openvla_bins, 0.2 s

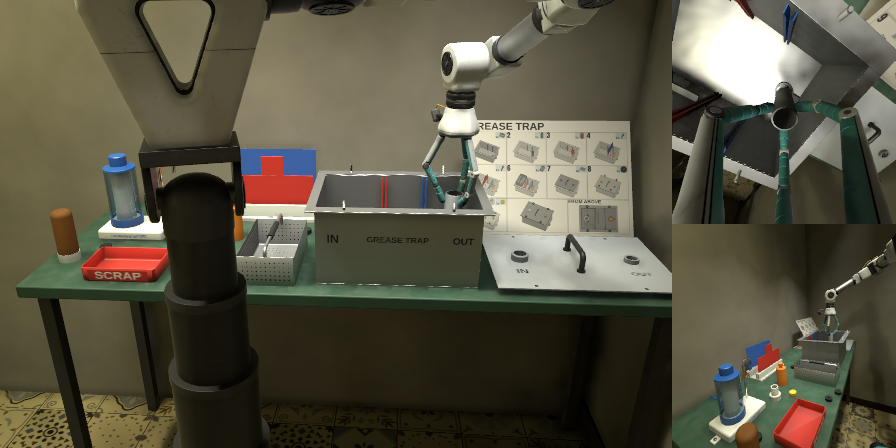R 259 -56 1278, 1 92 39, 100 1 -5, 34, tips 0 -22 198, 20 12 199, -20 12 199. Base. Camera 610, -1 -92 -39

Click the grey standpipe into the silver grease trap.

127 133 131 128 129 126 26 128 139 123 115 120 118 141 120 119 128 128 128
